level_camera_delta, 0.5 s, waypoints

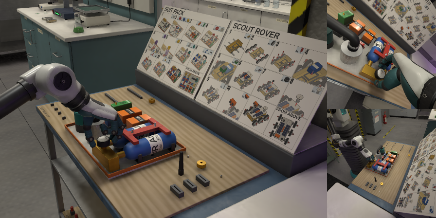R -165 470 827, 0 100 -1, 87 0 50, 42, tips 15 18 125, 24 76 126, 6 76 125, -10 40 65, -22 39 59. Base. Camera 535, 0 42 91, 100 0 0

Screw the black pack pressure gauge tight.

R501500499501408501501t500500500i500500500m500500500r500500501l501500501 B500500500
